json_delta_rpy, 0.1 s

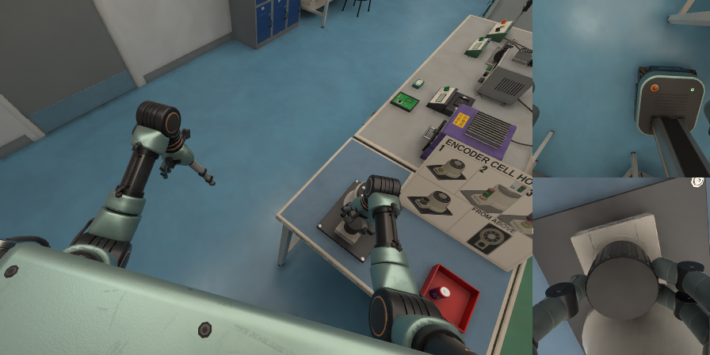R 512 -205 885, 0 0 -100, 65 76 0, 46, tips 0 -32 145, 12 31 146, -12 31 146. L 459 346 1060, 0 0 -100, 0 -100 0, 126, tips 0 75 145, 12 -74 147, -12 -74 147. Base. Camera 123 18 1664, 54 13 -83, 24 -97 0

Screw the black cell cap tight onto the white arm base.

{"right": {"rotation": {"roll": 0.0, "pitch": 0.0, "yaw": -8.5}, "thumb": {"thumb_x": 0.0, "thumb_y": -4.1, "thumb_z": 0.0}, "index": {"index_x": 0.0, "index_y": 3.1, "index_z": 0.0}, "middle": {"middle_x": 0.0, "middle_y": 3.1, "middle_z": 0.1}}}
